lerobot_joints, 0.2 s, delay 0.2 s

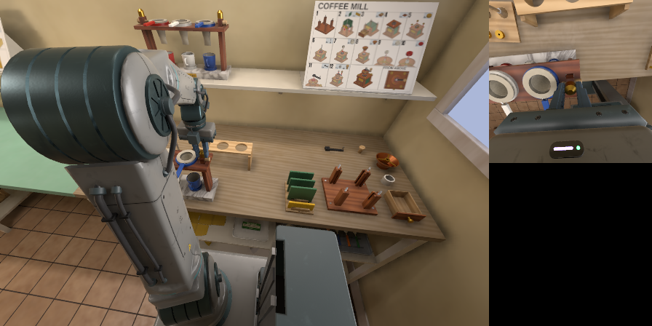R joints 71 5 -7 114 1 62 12, 142 -388 1088, 0 0 -100, -100 2 0, 21. Torso joints 520. Base. Head -83 46. Camera -67 70 1533, 8 -69 -72, -99 -12 0
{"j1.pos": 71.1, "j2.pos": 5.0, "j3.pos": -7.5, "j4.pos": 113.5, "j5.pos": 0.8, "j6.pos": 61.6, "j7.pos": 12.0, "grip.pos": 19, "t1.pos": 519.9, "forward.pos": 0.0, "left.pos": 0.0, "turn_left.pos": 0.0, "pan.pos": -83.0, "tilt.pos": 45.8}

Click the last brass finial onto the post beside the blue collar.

{"j1.pos": 71.1, "j2.pos": 4.7, "j3.pos": -7.5, "j4.pos": 112.9, "j5.pos": 0.7, "j6.pos": 62.4, "j7.pos": 12.0, "grip.pos": 31, "t1.pos": 520.0, "forward.pos": 0.0, "left.pos": 0.0, "turn_left.pos": 0.0, "pan.pos": -83.0, "tilt.pos": 45.8}
